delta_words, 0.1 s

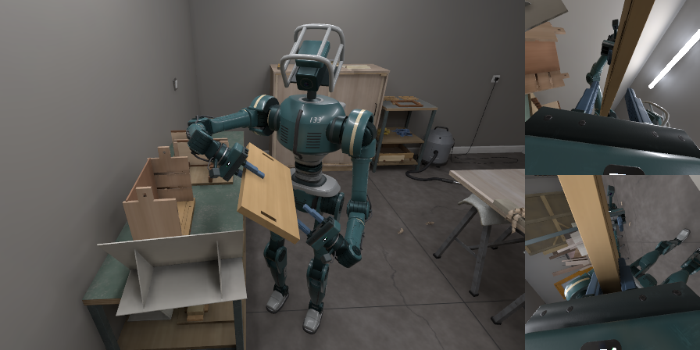R -14 452 785, 81 58 -2, -58 81 3, 22. L 125 561 745, -76 -58 30, 60 -80 -3, 48. Base. Camera 840, 0 49 87, 100 0 0

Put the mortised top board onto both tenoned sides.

R up 3 away 1 tipright 1 close 22 L left 17 up 22 away 4 tipright 1 B500500500
